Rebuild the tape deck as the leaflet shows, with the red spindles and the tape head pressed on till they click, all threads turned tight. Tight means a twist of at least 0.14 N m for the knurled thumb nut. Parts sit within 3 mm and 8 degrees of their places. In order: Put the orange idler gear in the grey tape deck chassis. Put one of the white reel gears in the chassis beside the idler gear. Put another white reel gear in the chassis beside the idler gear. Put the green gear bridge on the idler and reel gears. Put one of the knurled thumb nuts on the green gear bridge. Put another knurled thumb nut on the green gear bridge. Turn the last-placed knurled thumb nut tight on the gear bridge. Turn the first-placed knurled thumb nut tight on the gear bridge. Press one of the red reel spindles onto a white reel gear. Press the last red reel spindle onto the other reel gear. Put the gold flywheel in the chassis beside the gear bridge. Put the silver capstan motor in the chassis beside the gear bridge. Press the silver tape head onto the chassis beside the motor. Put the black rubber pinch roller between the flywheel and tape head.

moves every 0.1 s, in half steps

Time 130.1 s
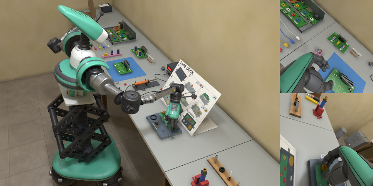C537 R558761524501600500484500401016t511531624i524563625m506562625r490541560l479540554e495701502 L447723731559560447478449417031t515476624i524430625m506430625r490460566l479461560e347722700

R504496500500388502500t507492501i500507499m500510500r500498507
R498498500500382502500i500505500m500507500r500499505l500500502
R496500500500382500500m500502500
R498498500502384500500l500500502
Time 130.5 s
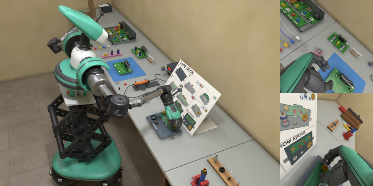C537 R559761524500600500561500421029t516525624i524569625m506570625r490540566l479540557e481699490 L447723731559560447478449417031t515476624i524430625m506430625r490460566l479461560e347723700

R498498498502384500500
R498500498502384500500t499500500m500499500l500500502
R498500498502390500500
R500500498502400500500
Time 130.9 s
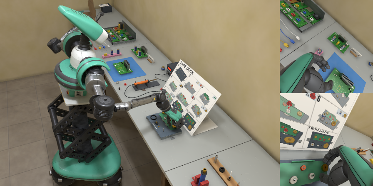C537 R558761525499600500599501488029t515525624i524569625m506569625r490540566l478540559e464696483 L447723731559560447478449417031t515476624i524430625m506430625r490460566l479461560e347723700

R502500498502408500500l500499501
R502500496502414500500
R502500496502418500500
R502500496502418500500
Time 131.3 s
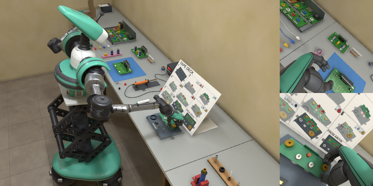C537 R558761524499600499588501547029t515525624i524569625m506568625r490540566l478539560e461694482 L447723731559560447478449417031t515476624i524430625m506430625r490460566l479461560e347723700

R502500500502416500500
R502502500502412500500
R502502502502400500500
R500502502502390500500
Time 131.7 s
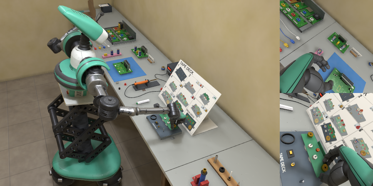C537 R558761524500600499542501591029t515525624i524569625m506568625r490540566l478539560e469697485 L447723731559560447478449417031t515476624i524430625m506430625r490460566l479461560e347723700

R500502502502384500500
R500502502502382500500
R498504500500380500500e598512566
R498504500500386502500
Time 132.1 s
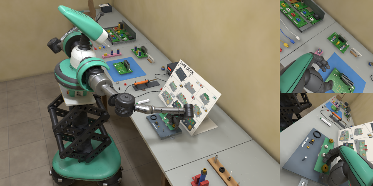C537 R558762524501600501461500592029t515525624i524569625m506568625r490540566l478539560e488701495 L447723731559560447478449417031t515476624i524430625m506430625r490460566l479461560e347723700

R500500500500424502500
R498502500498468502500
hold
hold
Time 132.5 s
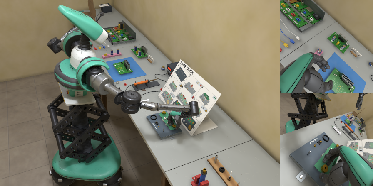C537 R558762524500600500441500580029t515525624i524569625m506568625r490540566l478539560e495701502 L447723731559560447478449417031t515476624i524430625m506430625r490460566l479461560e347723700

Rt500502500i500499500m500498500
Rt500504500i500496500m500495500
Rt500504500
Rt500504500i500496500m500495500
